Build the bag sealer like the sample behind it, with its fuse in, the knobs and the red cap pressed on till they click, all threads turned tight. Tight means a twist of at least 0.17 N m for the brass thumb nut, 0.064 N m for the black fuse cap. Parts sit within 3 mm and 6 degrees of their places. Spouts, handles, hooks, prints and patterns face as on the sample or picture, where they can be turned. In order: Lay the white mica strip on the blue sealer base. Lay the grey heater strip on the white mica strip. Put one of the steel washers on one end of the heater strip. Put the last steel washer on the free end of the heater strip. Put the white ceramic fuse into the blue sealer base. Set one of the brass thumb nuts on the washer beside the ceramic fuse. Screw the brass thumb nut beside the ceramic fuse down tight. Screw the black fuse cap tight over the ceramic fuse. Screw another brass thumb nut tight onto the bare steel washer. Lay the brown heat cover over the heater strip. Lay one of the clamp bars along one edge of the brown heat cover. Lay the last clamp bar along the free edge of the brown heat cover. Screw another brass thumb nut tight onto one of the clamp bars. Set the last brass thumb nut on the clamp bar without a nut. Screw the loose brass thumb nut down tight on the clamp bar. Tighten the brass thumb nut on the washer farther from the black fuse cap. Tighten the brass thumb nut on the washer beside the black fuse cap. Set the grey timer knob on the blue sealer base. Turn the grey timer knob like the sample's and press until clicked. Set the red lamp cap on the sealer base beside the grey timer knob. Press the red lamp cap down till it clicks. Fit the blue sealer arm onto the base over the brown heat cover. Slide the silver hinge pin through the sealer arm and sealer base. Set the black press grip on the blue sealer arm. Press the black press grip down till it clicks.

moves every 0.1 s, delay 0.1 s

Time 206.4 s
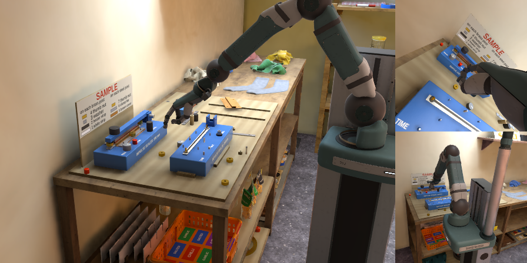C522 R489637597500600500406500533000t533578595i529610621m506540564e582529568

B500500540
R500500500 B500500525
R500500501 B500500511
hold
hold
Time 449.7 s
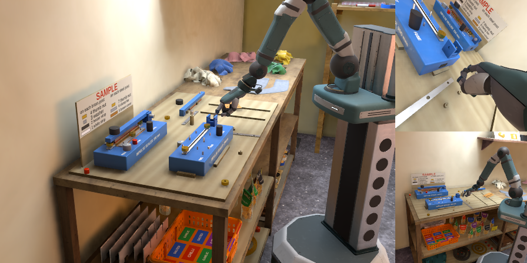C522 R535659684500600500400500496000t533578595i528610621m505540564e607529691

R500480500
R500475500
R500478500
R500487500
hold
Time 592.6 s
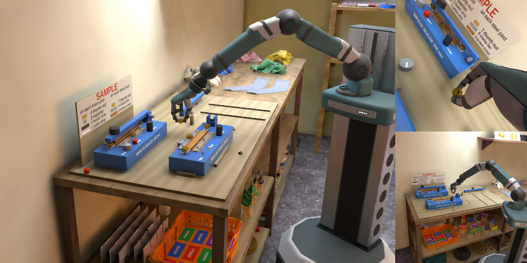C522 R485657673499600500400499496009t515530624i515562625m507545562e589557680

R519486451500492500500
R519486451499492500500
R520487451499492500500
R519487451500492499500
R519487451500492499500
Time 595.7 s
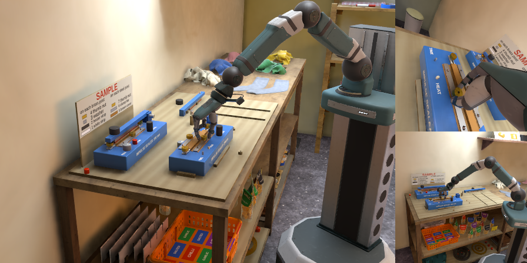C522 R507652618500600500407500463014t515526624i515566625m507545562e600548659

R500499500m500499506
R501499500m500500507
R509499496500499500500m500500507
R515500492500498500500m500500505
R509500497m500499503
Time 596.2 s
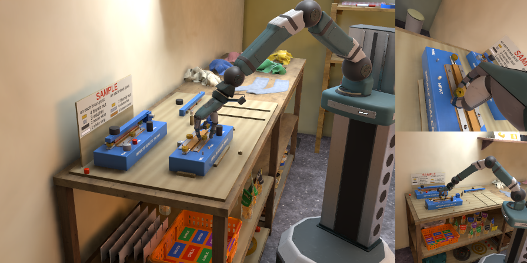C522 R509652617500600500408499462015t515526624i515569626m507544571e601547658

R498500505500501500500m500500502
R493500511500502499500
R494500514500503499500
R498500516500503500500
R498500514500502500500i500494499
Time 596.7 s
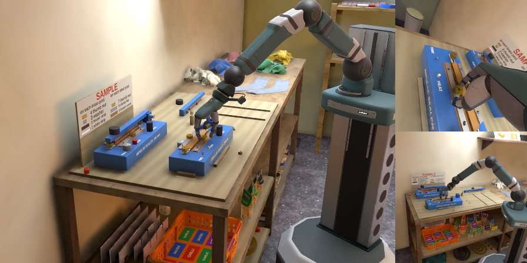C522 R509652619500600500407500464017t515526624i515571626m507544574e601547659

R489500505
R480500495i500493499
R486500491i500499500
R499500490500499500500i500501500
R506499489500498501500t502502500i500502500
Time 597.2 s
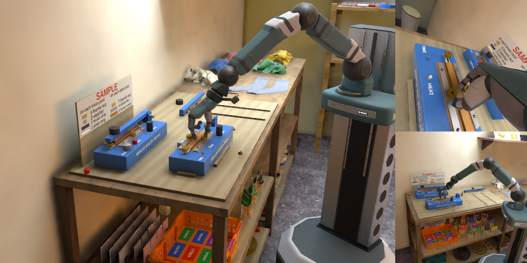C522 R504652620501600500406501465015t513524624i515565625m507544574e598550659

R506500486500497501500t504503500
R503500485t506505500i500501500
R502500487500498500500t506507499
R511500496t505509499
R520500506t502508499
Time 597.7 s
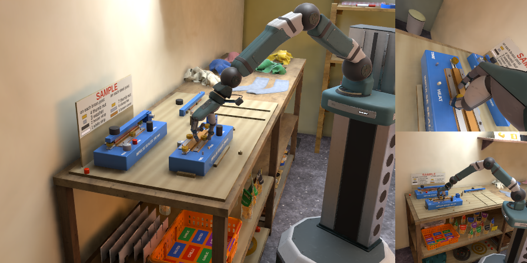C522 R506652613500600500408500461015t516525625i515567625m507544574e599550657

R514499510500501500500t500501500
R500499510500502500500t498498500
R493501511500502500500
R494500515500503500500t498498500
R497500517500503499500
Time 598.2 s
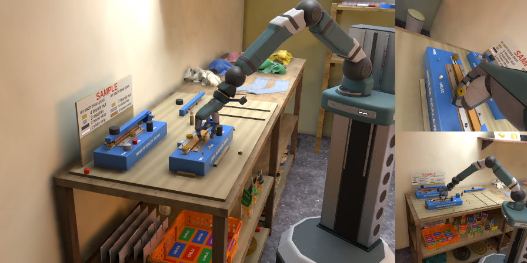C522 R509652618499600500407499463015t516527624i516570626m507544574e601546659

R498500514i499495499
R489500504500501500500i500494499
R480500495i500495499
R486501490500499500500i500499500
R499501490i500501500
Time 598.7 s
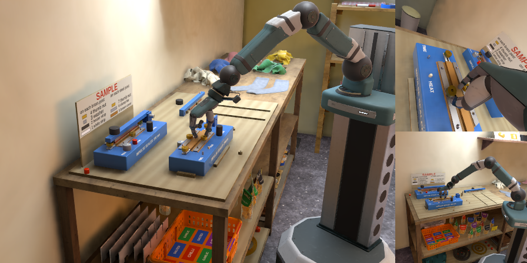C522 R504652620500600500406500465014t515526624i515566625m507544574e599549660

R506499489500498500500t502502500
R506500487500498500500t504503500
R502500485500498500500t505504500
R502500486500498501500t506507499
R511500495
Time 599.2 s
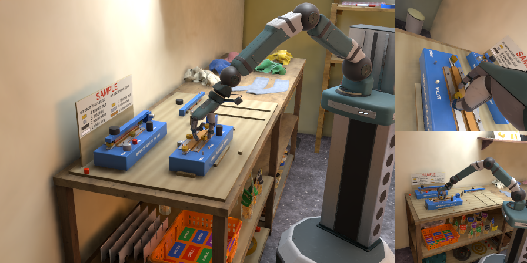C522 R506652615501600500408501462019t514521625i515567625m507544574e599550657

R520500506t502508499
R514499511500501500500t499501500
R501499510t498498500
R493501511500502499500i500499500
R494500515500503499500
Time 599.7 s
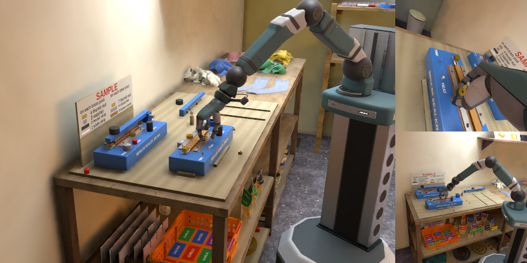C522 R510652617500600500408500462014t516527624i515569625m507544574e601546658

R497500517500503500500
R498500514500502500500i500494499
R489500504
R480500494i500494499
R486501490i500499500
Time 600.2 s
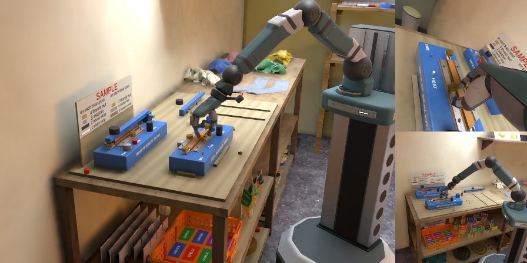C522 R506651622500600500406500465014t515526624i515566625m507544574e600547660

R499500490500499500500i500501500
R506499489500498501500
R506500487500497501500t503504500
R502500485t504505500
R502500486500498500500t506507500
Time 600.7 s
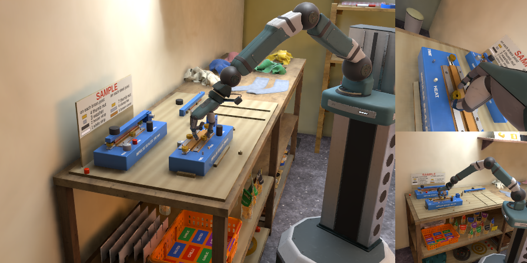C522 R506652616500600500407500462019t512521625i515566625m507544574e599549658

R511500495t505509499
R520500506t503509499
R514499511500501500500t500502500
R501500510500502500500t498498500
R493501511
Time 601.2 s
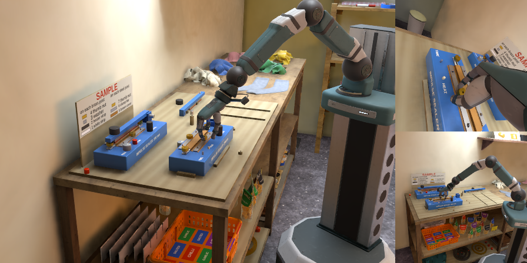C522 R511651616500600500408500461012t517529624i516568625m507544574e602546658

R494500515500503500500i499499500
R497500517500503499500
R500500515500503499500i500495500
R501501510i500494499
R501500504i500494499
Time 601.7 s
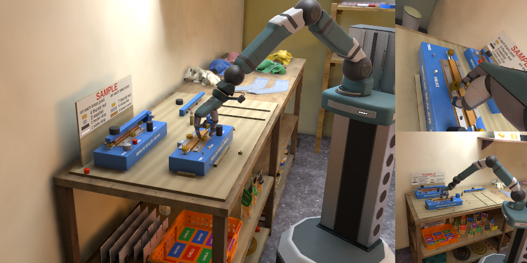C522 R509652623500600500406500466015t515527624i515569626m507544574e601546661

hold
hold
R488500495
R478500490500499500500
R485501488i500501500
R500500490500498501500i500502500
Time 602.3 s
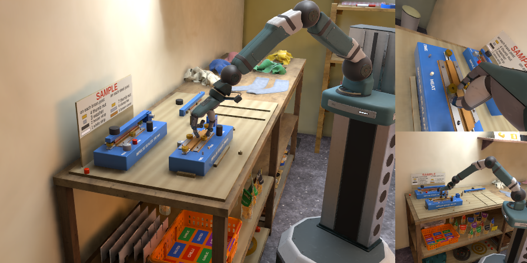C522 R505652621500600500406500465013t515527624i515565625m507544574e598549660

R507499489500498501500
R505500486500498500500t504503500
R502500485500498500500t505504500
R502500487500498501500t506507499
R511500496t505509499
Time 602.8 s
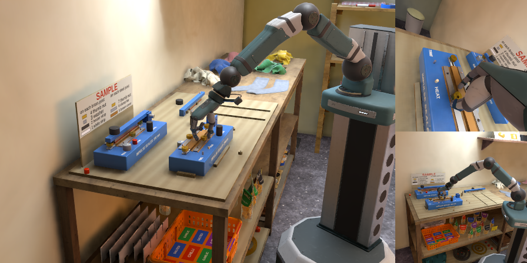C522 R506652615500600500408501462020t513520625i515567625m507544574e599550657

R520500506t502508499
R514499510t499501500
R501499510500502500500t498498500
R494501511
R494500515500503499500
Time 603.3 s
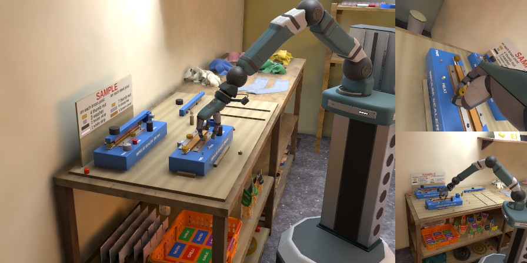C522 R511652616499600500408499461013t516528624i516568625m507544574e601546658

R497500517500503499500
R497501515i500495500
R489500504500501500500i500494499
R480500494i500495499
R486500490500499500500i500499500
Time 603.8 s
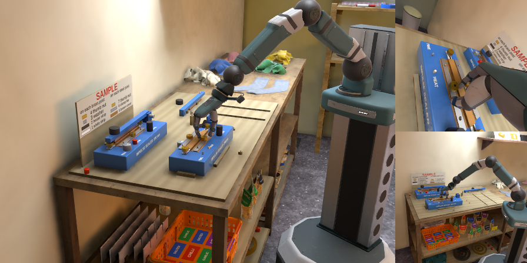C522 R507652622500600500406500465014t516526624i515567625m507544574e600547660

R499500491i500501500
R506499489500498500500
R506500486500498500500t503504500i500501500
R502500485500498501500t504505500
R502500487500498501500t505507499
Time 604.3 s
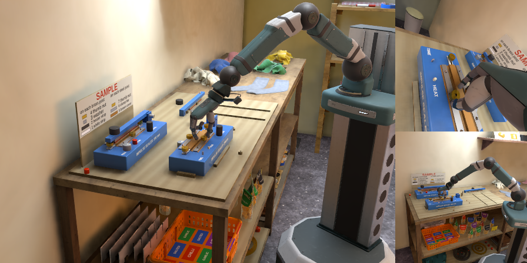C522 R506652617501600500407501463019t512521625i515567625m507544574e599550658

R511500496t505509499
R520500505t502509499
R514499510500501500500t500502500
R501499510500502500500t498498500
R493501511
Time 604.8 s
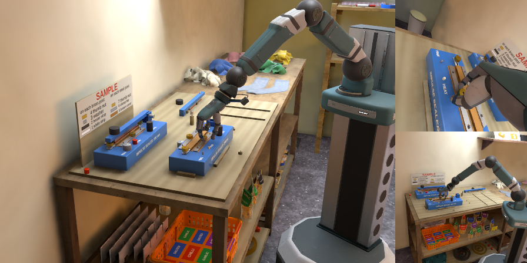C522 R511652616500600500408500461011t517529624i515568625m507544574e602546658

R494501514500502500500
R497500517500503499500i499497500
R498500515500503499500
R489500504i500493499
R480500494
